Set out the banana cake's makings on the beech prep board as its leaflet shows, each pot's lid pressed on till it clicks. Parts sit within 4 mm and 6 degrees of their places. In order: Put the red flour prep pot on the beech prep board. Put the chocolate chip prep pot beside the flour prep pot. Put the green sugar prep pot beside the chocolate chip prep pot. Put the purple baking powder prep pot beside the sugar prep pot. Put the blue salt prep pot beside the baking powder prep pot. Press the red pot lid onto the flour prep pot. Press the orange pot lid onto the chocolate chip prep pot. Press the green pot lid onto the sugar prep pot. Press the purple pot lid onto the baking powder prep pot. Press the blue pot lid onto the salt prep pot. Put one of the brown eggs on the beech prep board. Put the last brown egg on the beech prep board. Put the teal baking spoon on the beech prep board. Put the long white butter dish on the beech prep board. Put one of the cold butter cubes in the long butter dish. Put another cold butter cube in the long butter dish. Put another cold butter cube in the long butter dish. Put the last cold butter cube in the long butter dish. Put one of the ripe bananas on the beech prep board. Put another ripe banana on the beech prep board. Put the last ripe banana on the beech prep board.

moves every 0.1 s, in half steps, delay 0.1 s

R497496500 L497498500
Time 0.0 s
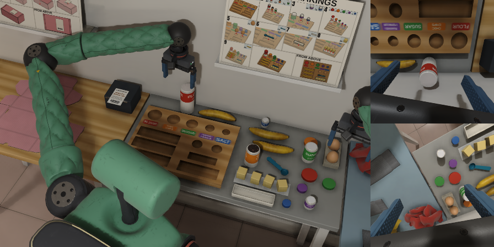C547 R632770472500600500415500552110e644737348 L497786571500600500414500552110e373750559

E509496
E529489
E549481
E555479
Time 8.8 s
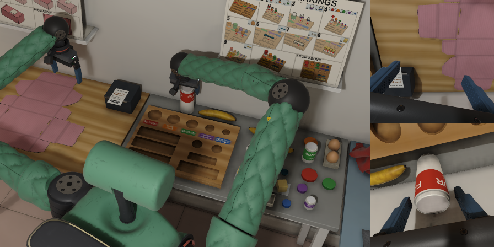C547 R506813588511593536404500528076e578719476 L391782573500600500414500552110e300781505

hold
R501498497
R501498497500500500460
R499498498500500500460
R499496498500500500460
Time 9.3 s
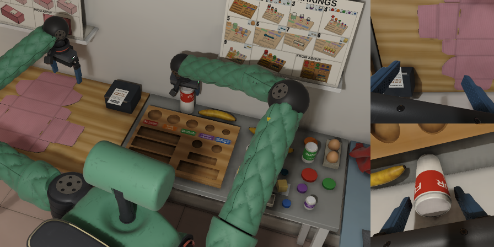C547 R506814588511593536404500528070e578720477 L391782573500600500414500552110e300781504

R501496497500500500490
R501496497500500500490
R501496497500500500490
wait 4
R501488497
R500476496
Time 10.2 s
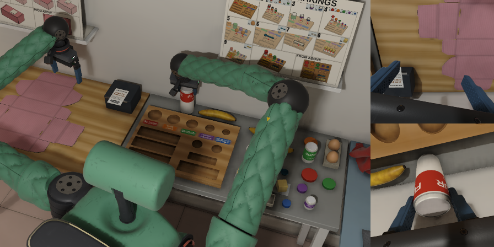C547 R506814588511593536404500528057e578720477 L391782573500600500414500552110e300781505

R492462493
R481450487e481486502
R461444479502500499500e468476502
R442446472e461478506
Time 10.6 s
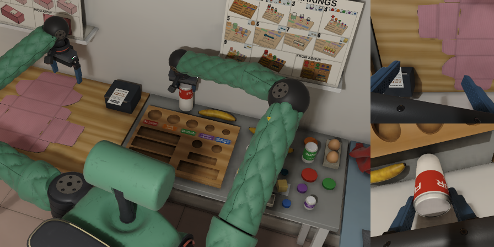C547 R504807587511593535404500528057e577717475 L391782573500600500414500552110e300781504

R429460468500502500500e454482511
R423474464500502500500e450486515
R418488459e446490517
R420500459e447494519
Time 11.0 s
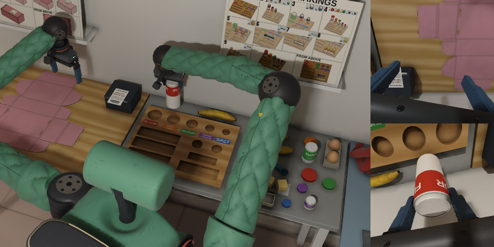C547 R489799581512593536404501529057e569710475 L390782573500600500414500552110e300781504

R434512465501502502500e453502523
R449520473e460510524
R469520482e470516521
R486512489e480514519
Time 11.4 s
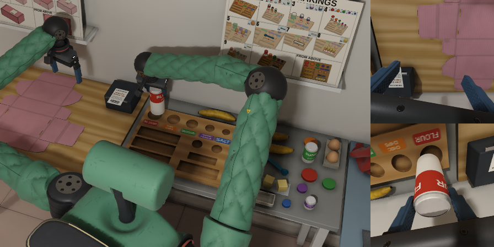C547 R474802574511593536405500530057e560708477 L391782573500600500414500552110e301781505

R495504494
hold
hold
hold
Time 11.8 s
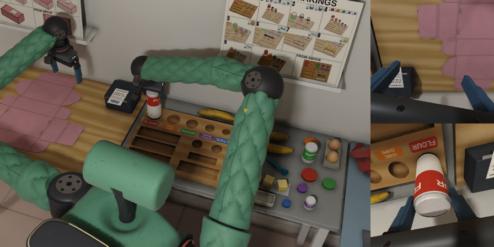C547 R472805573511593536405500530057e558708477 L391782573500600500414500552110e301781505

hold
hold
R502500499
R501504502
R500510500502500499500
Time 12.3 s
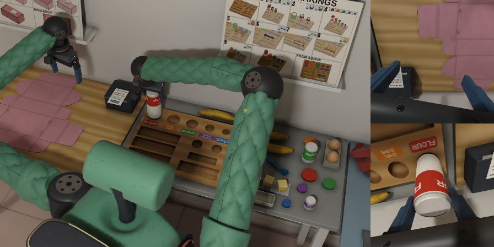C547 R472805573511593536405500530057e558708478 L391782573500600500414500552110e300781505

R501516497
R500514496
R501508497
hold
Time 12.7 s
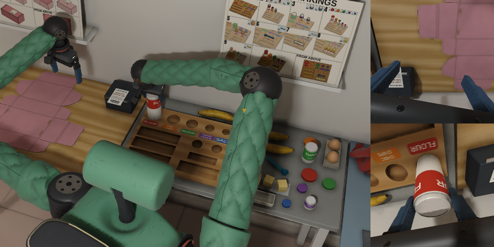C547 R472809573512592536405500530057e558710479 L391782573500600500414500552110e301781505

hold
hold
R501496497500500500510
hold
hold
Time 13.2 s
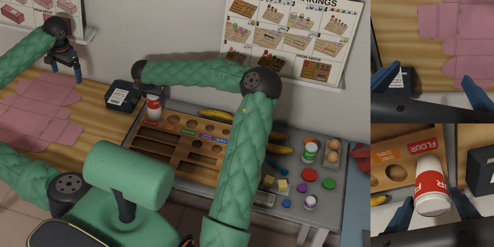C547 R472809573512592536405500530067e558710479 L391782573500600500414500552110e301781505

hold
R500494496
R500484491
R498470486
R495454480e491486491
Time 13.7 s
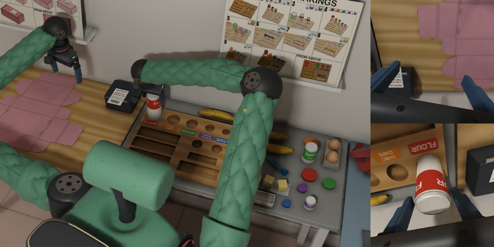C547 R472808572512592536405500530067e558710479 L391782573500600500414500552110e301781505

R498450477498500501500
R506456475
R523470469495500503503
R543478461493500503500e541500484
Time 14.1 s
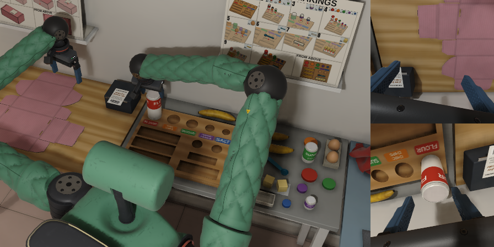C547 R473798568511593535405500530067e560705474 L391782573500600500414500552110e301781505

R564488454492500502500e555502476
R579496447490500503500e568508471
R588504444490500503500e580514468
R592508447490500503500e581518465
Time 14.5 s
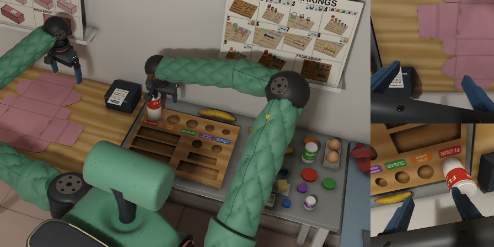C547 R487797558509595529405500530068e573704467 L391782573500600500414500552110e301781505

R592512447490498503500e577522463
R593514449488498503500e575522462
R593514449488500503500e574524460
R593516449490500503500e571526459
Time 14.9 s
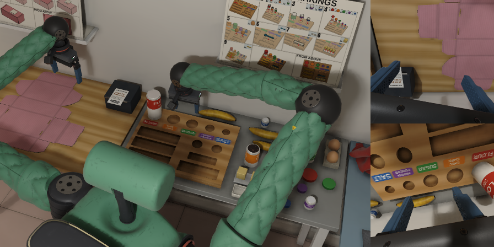C547 R508800547507597522404500529070e592706456 L391782573500600500414500552110e300781504

R593516449490500503500e570530455
R591514449490500503500e565530455
R593516449490500503500e565530451
R593514449490500503500e560530449
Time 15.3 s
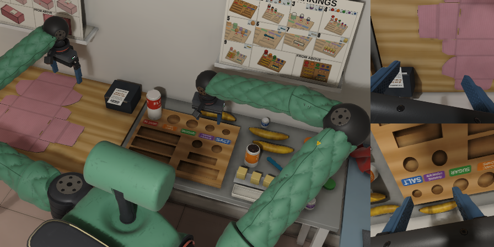C547 R528804536504599515404500529070e609711443 L391782573500600500414500552110e300781504

R591514449490500503500e557532448
R593512449489500501500e555532444
R591512449489500501500e552532446
R591514449490500503500e548532443
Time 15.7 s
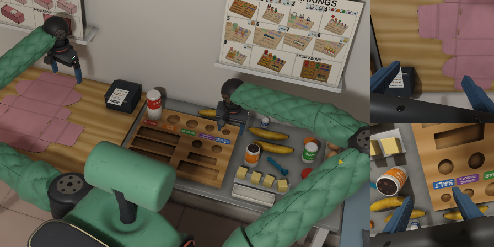C547 R549808526503600508404500529070e623717429 L391782573500600500414500552110e300781504

R580518455492498502500e541532451
R566522462492498502500e531530467
R549522472494500501500 L499498498
R527516483
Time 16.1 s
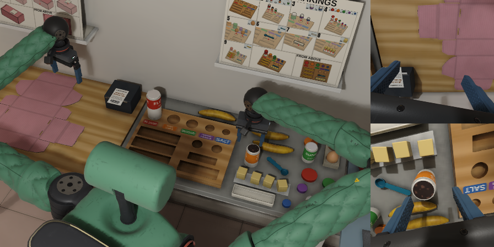C547 R565813517500600501404500528070e633723416 L391782573500600500414500552110e300781504

R514510489498500501500
hold
hold
hold
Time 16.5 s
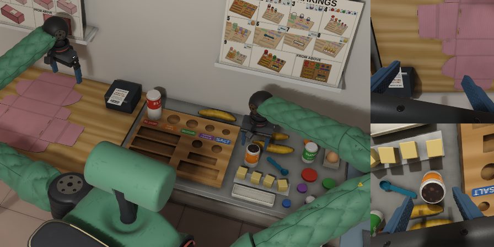C547 R568815515500600500404500528070e635726413 L391782573500600500414500552110e300781504

hold
hold
R499498498
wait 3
R501504497
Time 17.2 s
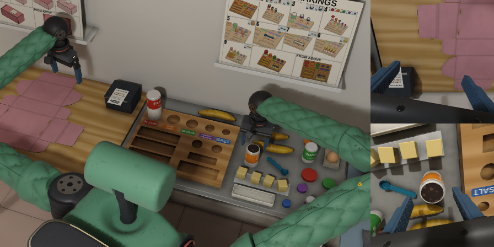C547 R568815516500600500404500528070e635726414 L391782573500600500414500552110e300781504

R500510500
R500520500500502500500
R499530498
R500536496
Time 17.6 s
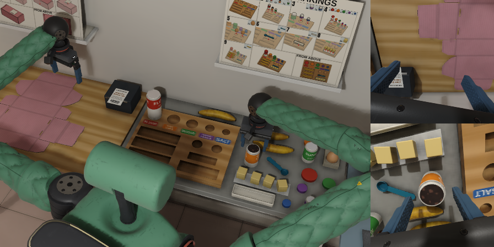C547 R568818516500600500404500529070e635727415 L391782573500600500414500552110e300781504

R501532497e499512521
R501522497
R499514498
hold
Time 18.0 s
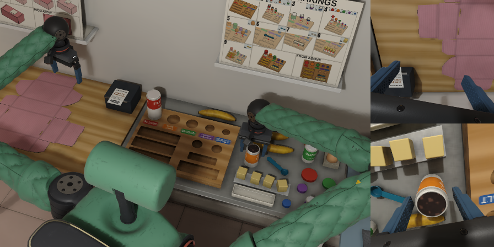C547 R568825516500600500404500529070e636729417 L391782573500600500414500552110e300781504

hold
R503498496500500500460
R501498497500500500460
R501498497500500500460
